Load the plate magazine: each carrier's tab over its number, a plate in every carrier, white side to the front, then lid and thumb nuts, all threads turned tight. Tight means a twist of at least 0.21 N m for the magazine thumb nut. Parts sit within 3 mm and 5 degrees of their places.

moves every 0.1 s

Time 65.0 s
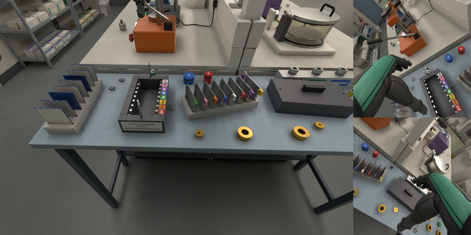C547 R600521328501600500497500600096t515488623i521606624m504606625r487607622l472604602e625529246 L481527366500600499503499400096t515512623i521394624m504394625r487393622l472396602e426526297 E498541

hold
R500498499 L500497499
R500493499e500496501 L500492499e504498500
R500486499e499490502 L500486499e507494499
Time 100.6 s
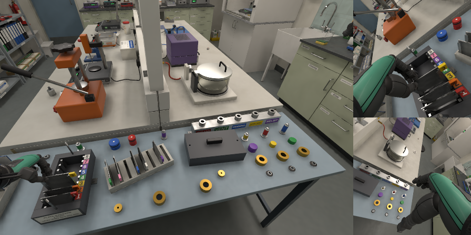C541 R599525340501600501497500600096t515488623i521606624m504606625r487607622l472604602e621538262 L391629322505600508518507402000t515460624i523447625m506448625r489458556l478458550e389580210 E498541

L500522500
L500524500
L500521500
L500514500
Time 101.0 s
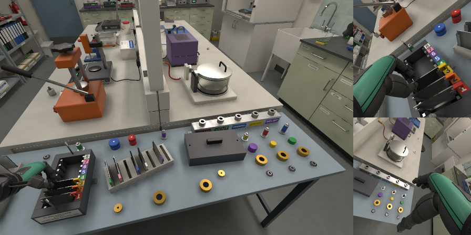C541 R599525340501600501497500600096t515488623i521606624m504606625r487607622l472604602e621538262 L391639322505600508518507402000t515460624i523447625m506448625r489458556l478458550e391583211 E498541

L500507500
hold
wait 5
Lt500482492i499510496r500499500
hold
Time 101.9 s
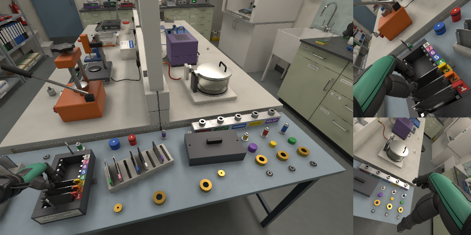C541 R599525340501600501497500600096t515488623i521606624m504606625r487607622l472604602e621538262 L391640322505600508518507402000t515459624i524448625m506448625r489457556l478458550e392583211 E498541

hold
Lt500491497i498505498m500504498
Lt500500501i499500500m500501500r500501500
Lt500501500i499499500m500499500
L499501500t500501500i500498500m500498500
Lt500501499i500498500m500497500
Lt500502500i500497500m500497500
Lt500503500i499497500m500497500
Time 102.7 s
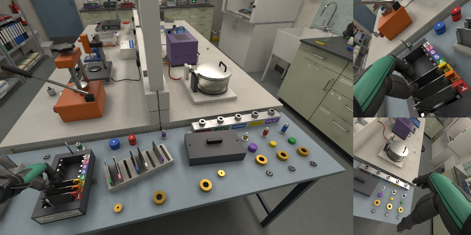C541 R599525340501600501497500600096t515488623i521606624m504606625r487607622l472604602e621538262 L391640322505600508518507402003t515462624i524445626m506445625r490458556l478458550e392583211 E498541

Lt500502500i500497500m500497500r500501502l501501502
Lr500501504l501503503
hold
L500498500l500500502
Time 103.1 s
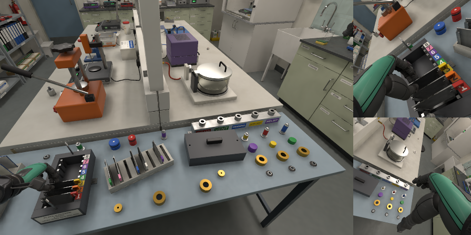C541 R599525340501600501497499600096t515488623i521606624m504606625r487607622l472604602e621538262 L391640322505600508518507402007t515464624i523442626m506442625r490459559l478461553e392583211 E498541

L500496501r500500502l500499501
L500488500l500500501
L501476500t500501500r500500502l501501502
L503464500500502500500m500499500r500500502l501501503
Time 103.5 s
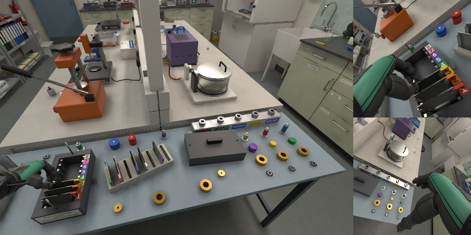C541 R599525340501600501497500600096t515488623i521606624m504606625r487607622l472604602e621538262 L391635323505600508518507402008t515464624i523442626m506442625r490459561l478461555e391582210 E498541

L507454502500504500500r500500502l501500502e485483502
L515459506499511501500r500500502l500500502e482481508
L524477511499521502500r500500502l500500502e480480517
L530492516499529502500r500500502e479479525
